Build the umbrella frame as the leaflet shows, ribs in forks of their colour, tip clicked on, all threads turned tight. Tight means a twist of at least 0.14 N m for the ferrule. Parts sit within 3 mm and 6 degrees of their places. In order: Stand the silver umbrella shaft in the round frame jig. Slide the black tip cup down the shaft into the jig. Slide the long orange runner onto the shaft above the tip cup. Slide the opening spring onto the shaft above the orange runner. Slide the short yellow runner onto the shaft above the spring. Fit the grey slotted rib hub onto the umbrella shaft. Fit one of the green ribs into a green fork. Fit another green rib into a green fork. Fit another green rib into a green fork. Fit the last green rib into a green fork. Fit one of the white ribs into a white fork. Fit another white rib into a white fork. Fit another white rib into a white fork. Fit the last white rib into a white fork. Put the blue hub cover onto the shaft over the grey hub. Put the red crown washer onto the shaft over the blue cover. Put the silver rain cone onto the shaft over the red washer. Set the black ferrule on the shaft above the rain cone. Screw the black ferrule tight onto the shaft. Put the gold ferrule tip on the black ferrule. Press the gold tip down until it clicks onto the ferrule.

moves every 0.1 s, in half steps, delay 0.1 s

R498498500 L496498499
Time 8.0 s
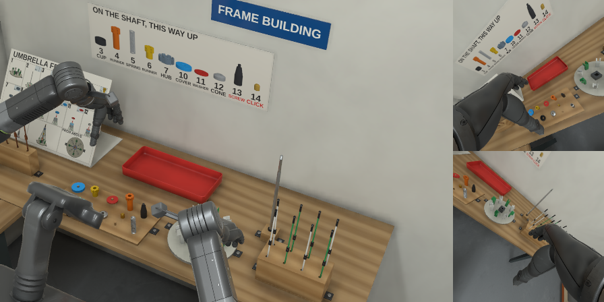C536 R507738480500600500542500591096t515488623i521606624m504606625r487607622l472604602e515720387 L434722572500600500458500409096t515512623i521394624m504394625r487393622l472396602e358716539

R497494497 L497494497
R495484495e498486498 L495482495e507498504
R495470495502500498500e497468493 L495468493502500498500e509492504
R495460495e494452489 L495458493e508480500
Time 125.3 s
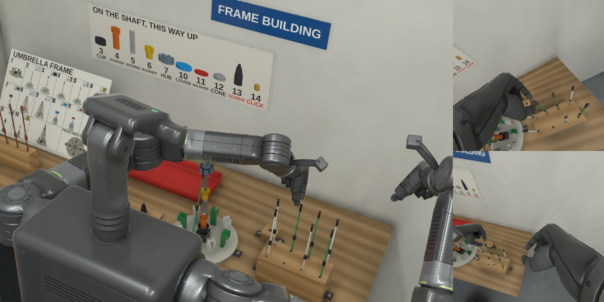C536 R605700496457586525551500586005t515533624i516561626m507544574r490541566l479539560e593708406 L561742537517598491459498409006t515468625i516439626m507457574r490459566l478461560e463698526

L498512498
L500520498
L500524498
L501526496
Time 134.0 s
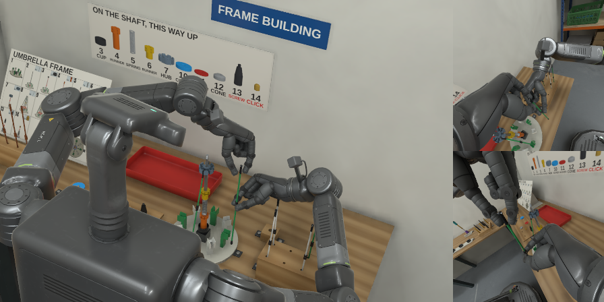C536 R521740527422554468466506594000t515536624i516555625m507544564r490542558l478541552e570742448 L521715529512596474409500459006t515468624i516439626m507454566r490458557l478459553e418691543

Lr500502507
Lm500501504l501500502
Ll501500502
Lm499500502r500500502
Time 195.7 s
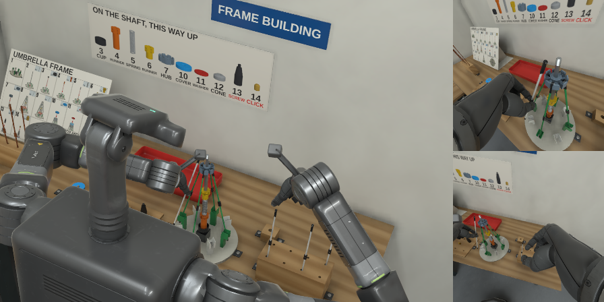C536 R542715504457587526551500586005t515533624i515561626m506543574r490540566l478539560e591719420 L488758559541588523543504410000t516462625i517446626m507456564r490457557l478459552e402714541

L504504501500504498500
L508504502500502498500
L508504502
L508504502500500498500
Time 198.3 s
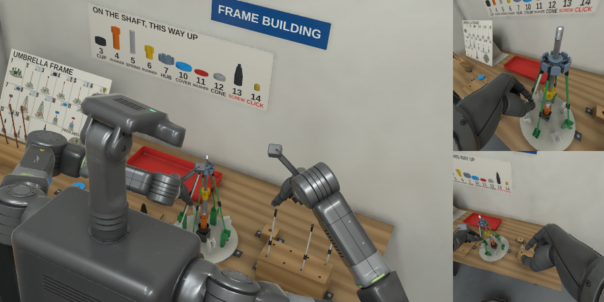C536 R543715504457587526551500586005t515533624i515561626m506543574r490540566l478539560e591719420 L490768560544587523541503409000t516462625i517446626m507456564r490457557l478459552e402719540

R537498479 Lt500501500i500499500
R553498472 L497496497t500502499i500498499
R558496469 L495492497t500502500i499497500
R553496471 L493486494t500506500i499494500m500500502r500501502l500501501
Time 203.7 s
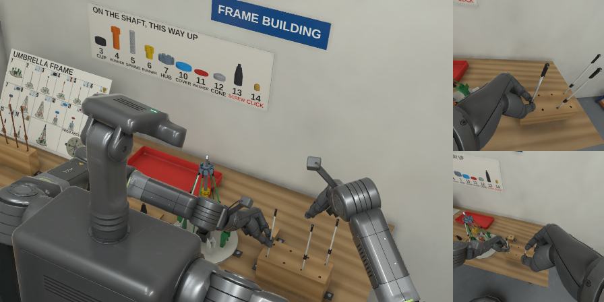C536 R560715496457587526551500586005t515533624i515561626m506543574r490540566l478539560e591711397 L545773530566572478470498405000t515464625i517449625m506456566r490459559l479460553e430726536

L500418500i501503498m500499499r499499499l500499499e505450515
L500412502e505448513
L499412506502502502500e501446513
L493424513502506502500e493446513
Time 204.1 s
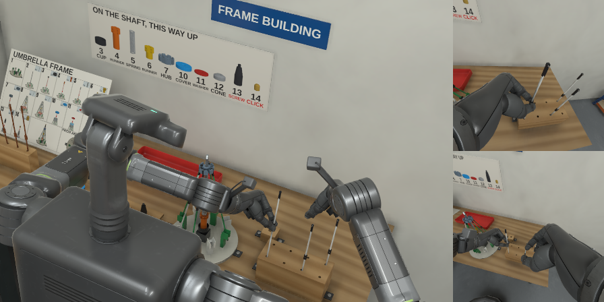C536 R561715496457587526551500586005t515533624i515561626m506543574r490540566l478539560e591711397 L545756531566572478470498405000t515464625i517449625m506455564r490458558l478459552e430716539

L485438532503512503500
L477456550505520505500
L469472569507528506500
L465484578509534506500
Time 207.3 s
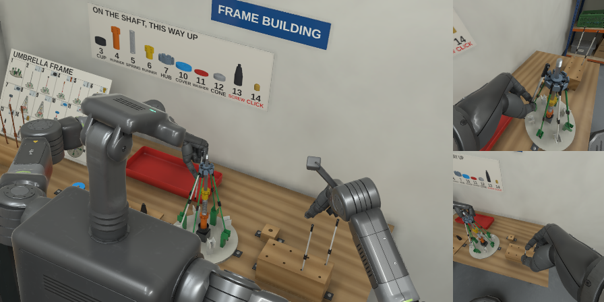C536 R560715496457587526551500586005t515533624i515561626m506543574r490540566l478539560e591711396 L497758577523588459410503457000t515464625i517449625m506455564r490457557l478459552e401712541

L503500495495502503500
L504502493
L502502490498500502500
L501502488498500500500
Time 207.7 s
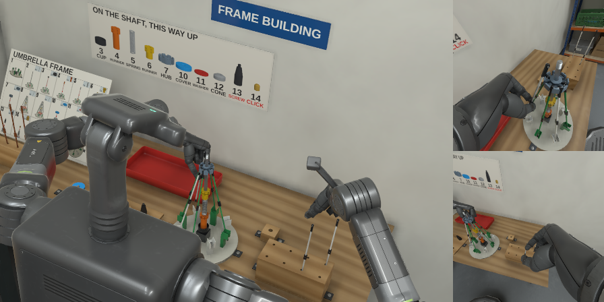C536 R560715496457587526551500586005t515533624i515561626m506543574r490540566l478539560e591711396 L498759576520588456409500458000t515464625i517449625m506455564r490457557l478459552e404711542

L501502488
L500506492498500500500
L501508496
L501510496
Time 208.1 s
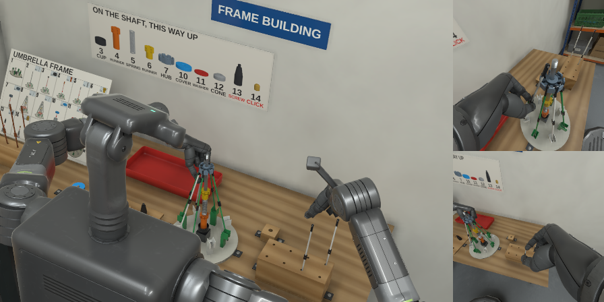C536 R560715496457587526551500586005t515533624i515561626m506543574r490540566l478539560e591711396 L498760574520587455409499458000t515464625i517449625m506455564r490457557l478459552e403712542

L498508498
L496508499
L498508502
L498508502
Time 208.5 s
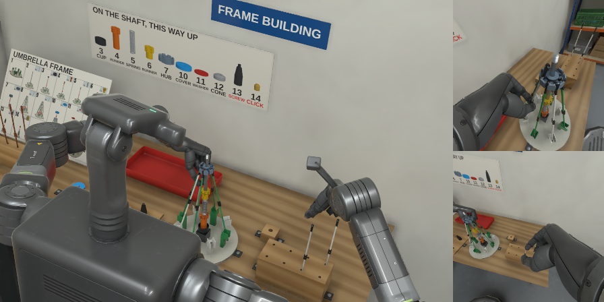C536 R560715496457587526551500586005t515533624i515561626m506543574r490540566l478539560e591711396 L498762574520587455409499458000t515464625i517449625m506455564r490457557l478459552e404713541

L498508502
L498510502
L498510502
L496508501
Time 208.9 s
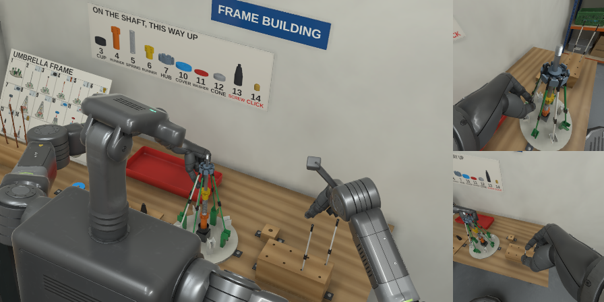C536 R560715496457587526551500586005t515533624i515561626m506543574r490540566l478539560e591711396 L498765575520587455409499458000t515464625i517449625m506455564r490457557l478459552e404715541

L496508501
L498510502
L498508500
L498506500
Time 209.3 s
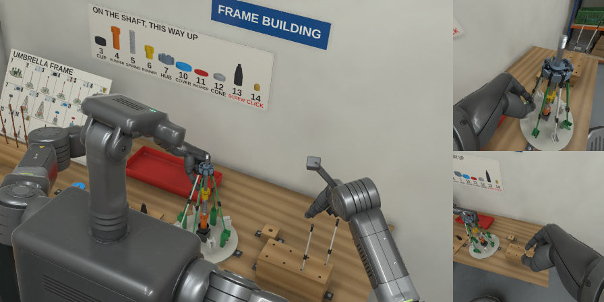C536 R560715496457587526551500586005t515533624i515561626m506543574r490540566l478539560e591711396 L498767575520587455409499458000t515464625i517449625m506455564r490457557l478459552e405716541

L498502500
L498500500
hold
hold
hold
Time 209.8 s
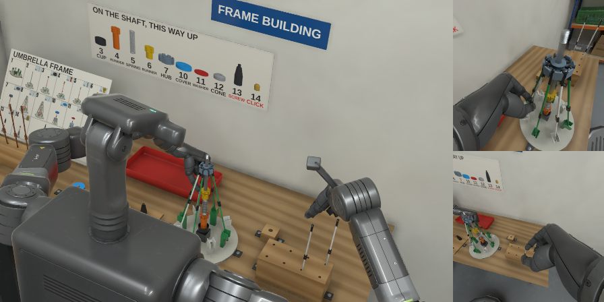C536 R560715496457587526551500586005t515533624i515561626m506543574r490540566l478539560e591711396 L498768575520587455409499458000t515464625i517449625m506455564r490457557l478459552e405717541

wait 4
R498500500 Li500502499
R505510503502500502500 Lt501495499i500501500
R514526509503500505500 Lt500501500i500499500
R525548516507502508500
R536566522508502510500 Lt500502500i500499501
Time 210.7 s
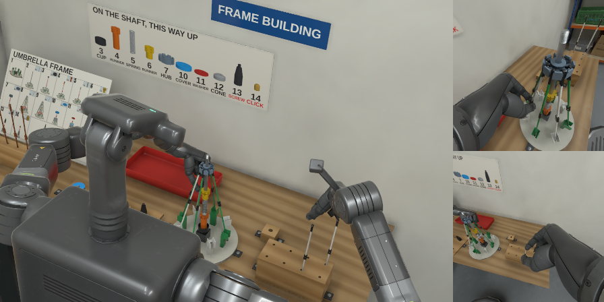C536 R562717497455586527551500586005t515533624i515561626m506543574r490540566l478539560e591712394 L498768575520587455409499458000t515465625i516448626m506455564r490457557l478459552e405717541

R545578528508502512500 L498492502t500501500i499496501
R549584531509502514500 L495486505t500502499i499495501e499488504
R551590531509504514500 L485474511t500506499i498490500m500501504r500502503l501502502e493482505
R551590531509504514500 L472464515t500504500i499492500m500500506r500503504l501502503e483480503
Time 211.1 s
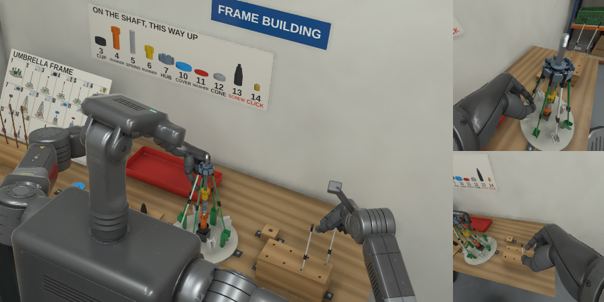C536 R571734503448579532552500585005t515533624i515561626m506543574r490540566l478539560e589716390 L498767576520587455409499458002t515467625i516445626m506455564r490457557l478459552e405716541

R548586533509502514500 L454450513500496498500t500501500i499495499m500501507r500501506l501502503e459476499
R548586535508502512500 L439442507500490498500t500497500m500501505r500500504l500500505
R545586540507502508500 L433434500500480500500m500501504r500500504l500500504
R538580543505502505500 L433428490498472500500m500500502
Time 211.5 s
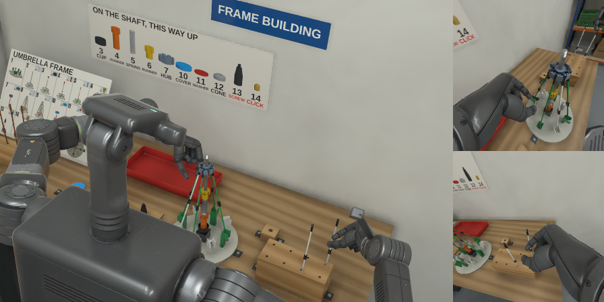C536 R582753511440571537554501584005t515533624i515561626m506543574r490540566l478539560e585730395 L489757579523587456411500454008t515470624i515439626m506456572r490460563l479461556e396711541

R528570541 L436424484498466500500r500500502l500500502
R517556536 L439424479500464500500
R503536523 L440424477500462500500r500500501
R497520512 L440424477498462500500e423456459
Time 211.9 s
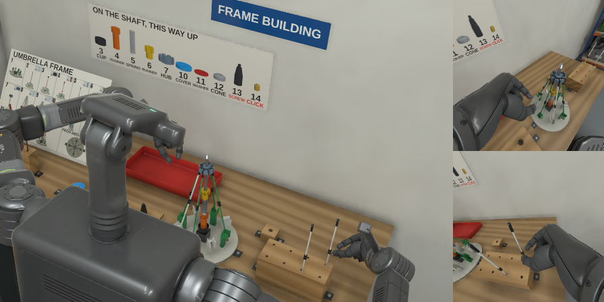C536 R589769520438568539554500584005t515533624i515561626m506543574r490540566l478539560e581741406 L476742576532587463424500434006t515468624i515438625m506456574r490460565l478461560e377702535

R497508503 L441422477498462498500e435460459
R498500502 L443424478498464500500
L447428478498464500500
L451436481498468500500
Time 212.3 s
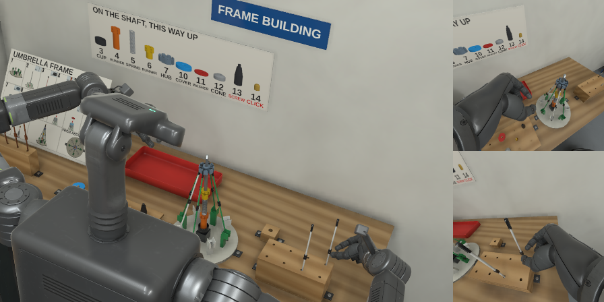C536 R588772521439569539554500584005t515533624i515561626m506543574r490540566l478539560e580742408 L464726572542587473446500416006t515468624i515438626m506456574r490460566l478461560e362694526

L462450486500476500500
L475466491500484500500
L489484494500492500500
L497494497
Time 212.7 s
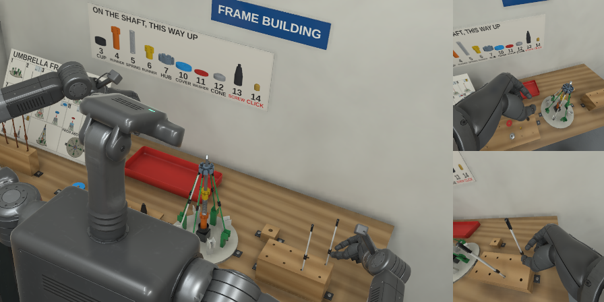C536 R588772521439569539554500584005t515533624i515561626m506543574r490540566l478539560e580742408 L456715569547586482463500407006t515468624i515438626m506456574r490460566l478461560e355691521

hold
hold
hold
hold
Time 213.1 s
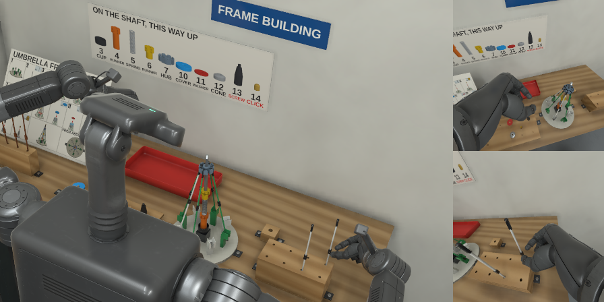C536 R588772522439569539554500584005t515533624i515561626m506543574r490540566l478539560e580742408 L456715569547586482464500407006t515468624i515438626m506456574r490460566l478461560e355691520

hold
R500498498 L502500498
hold
R502498498
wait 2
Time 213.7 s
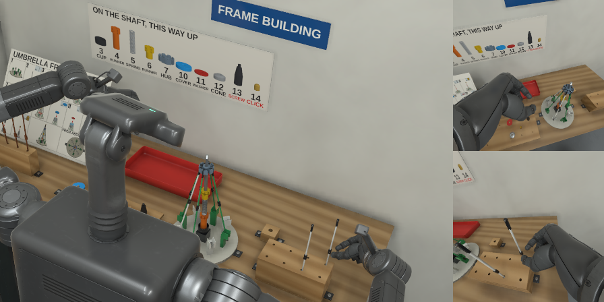C536 R589772521439569539554500584005t515533624i515561626m506543574r490540566l478539560e580742408 L456715569547586482464500407006t515468624i515438626m506456574r490460566l478461560e355691520

R498498500
R496500501
R493504505500496498500
R490510510
R487514512500496500500
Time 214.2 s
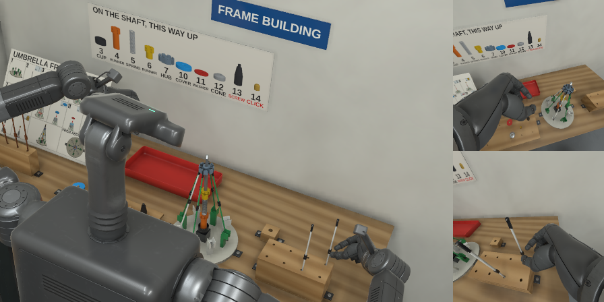C536 R588772522439569539553499585005t515533624i515561626m506543574r490540566l478539560e579743408 L456715569547586482464500407006t515468624i515438626m506456574r490460566l478461560e355691520

R488514510
R491510504500498500500
R496504501
hold
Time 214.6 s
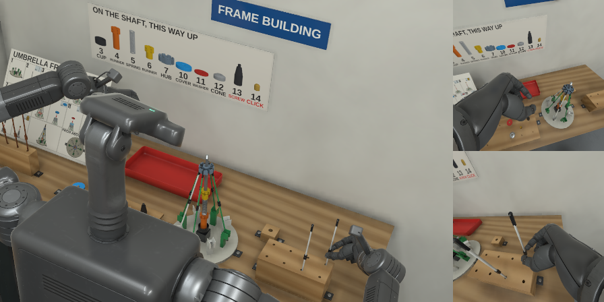C536 R586775524438569537551500586005t515533624i515561626m506543574r490540566l478539560e578744411 L456715569547586482464500407006t515468624i515438626m506456574r490460566l478461560e355691520

hold
Rt500502500i500495499
Rt500505500i501493499
Ri501494500
Rt500504500i500496500
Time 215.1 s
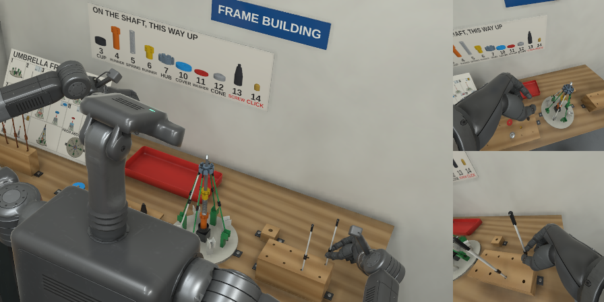C536 R586775524438569537552500586000t515536624i516556625m506543574r490540566l478539560e578745411 L456715569547586482464500407006t515468624i515438626m506456574r490460566l478461560e355691520

Rt500504500i500495500
Rt500502499i500497499
Rt500506498i501493497m500500498r500500499l500500498
Rt501507497i502492496m500500497r500500497l501500497
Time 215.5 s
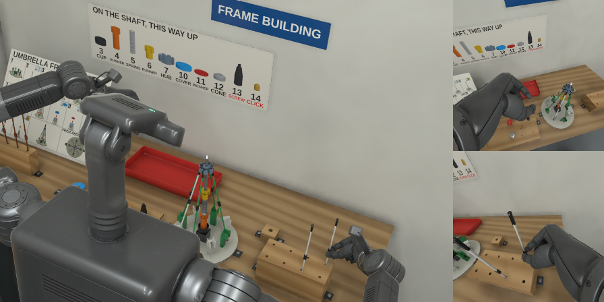C536 R586775524438569537552500586000t515536625i516553626m506543574r490540566l478539560e578745411 L456715569547586482464500407006t515468624i515438626m506456574r490460566l478461560e355691520

Rt501509497i501496498m500500497
Rm500500497r500500497l501501497
Rt501507498m500500497r500500497
Ri501493497m500500497l500500498
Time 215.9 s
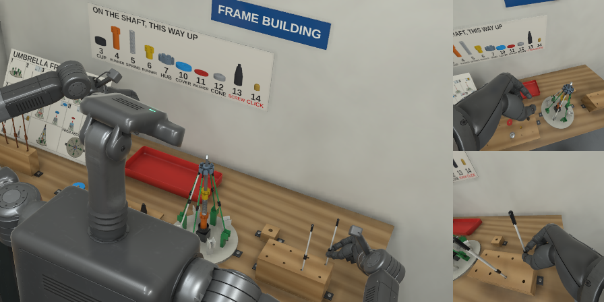C536 R586775524438569537552500586000t515538624i517554626m506544570r490540562l479540556e578745411 L456715569547586482464500407006t515468624i515438626m506456574r490460566l478461560e355691520

Rm500500497r500500497l500500498
R498496500
R498486498m500500497r500501498l500501498
R500470498
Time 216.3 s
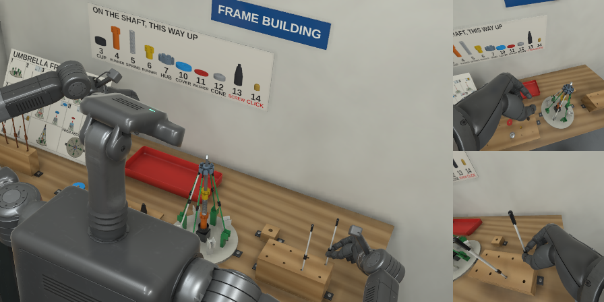C536 R585775524438569537552500586000t515538624i517554625m506544567r490540559l479540554e578745411 L456715569547586482464500407006t515468624i515438626m506456574r490460566l478461560e355691520

R502448498
R502432498m500501498r499501499l500501499
R500418498
R498414498
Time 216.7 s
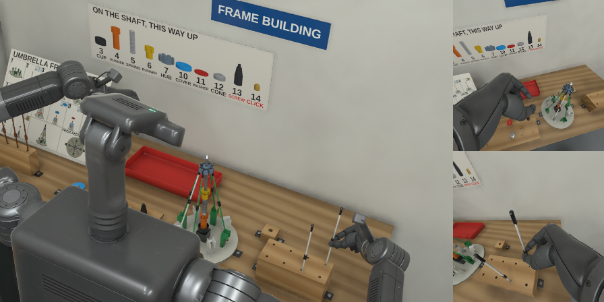C536 R586764524438569537552500586000t515538624i517554625m506544564r490541558l478541552e581741410 L456715569547586482464500407006t515468624i515438626m506456574r490460566l478461560e355691520

R498410502500498500500
R493412505500496498500
R479416514498492498500e517468524
R464426523499490496500
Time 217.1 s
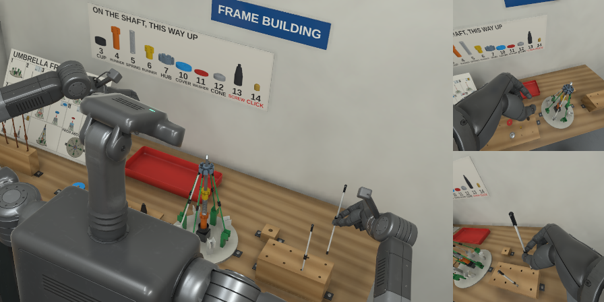C536 R585745525438570536550499587000t515538624i517554625m506545564r490542557l478542552e585734412 L456715569547586482464500407006t515468624i515438626m506456574r490460566l478461560e355691520

R445448535499486494500
R430476542500482492500
R418500548502480492500
R413516551502480492500
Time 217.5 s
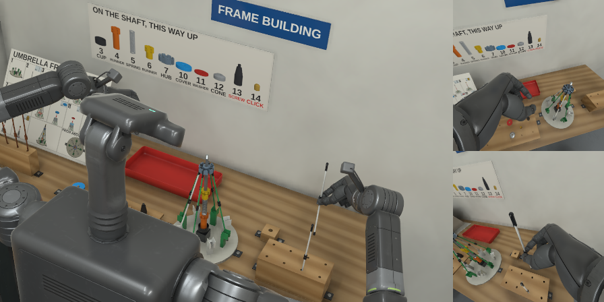C536 R572736532438573529540498592000t515538624i517554625m506545564r490542557l478542552e586731422 L456715569547586482464500407006t515468624i515438626m506456574r490460566l478461560e355691520

R413524551500480492500
R411526553500480490500
R411526553502480490500
R411528553502478490500
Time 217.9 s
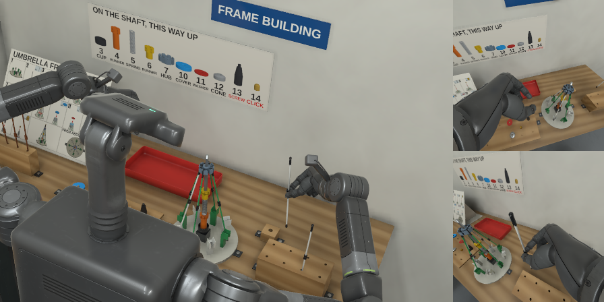C536 R553742544439577519525496597000t515538624i517554625m506545564r490542557l478542552e581735436 L456715569547586482464500407006t515468624i515438626m506456574r490460566l478461560e355691520

R415528551500476490500
R419526554500474490500
R425526555501472488500
R429528556501470486500
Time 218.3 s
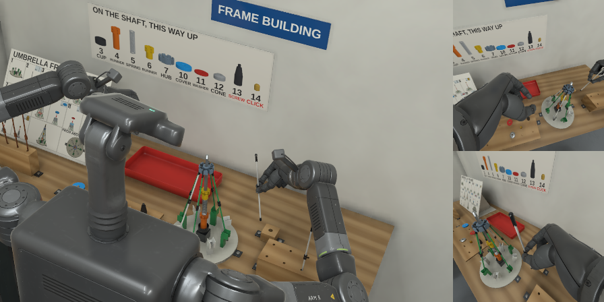C536 R535749555443582508506494600000t515538624i517554625m506545564r490542557l478542552e572737451 L456715569547586482464500407006t515468624i515438626m506456574r490460566l478461560e355691520

R431528555501470486500
R434526549501472488500
R443522535500478490500
R453518521500484492500
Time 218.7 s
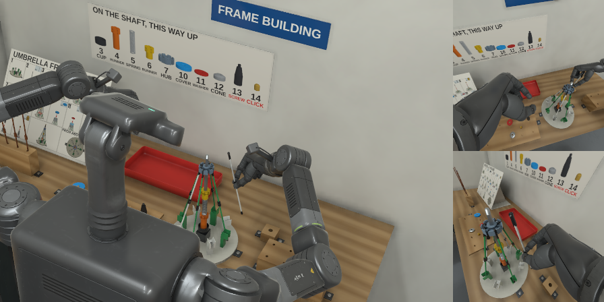C536 R522755566450586497486495599000t515538624i517554625m506545564r490542557l478542552e560733468 L456715569547586482464500407006t515468624i515438626m506456574r490460566l478461560e355691520

R470512506
R482506498
R495502497
hold
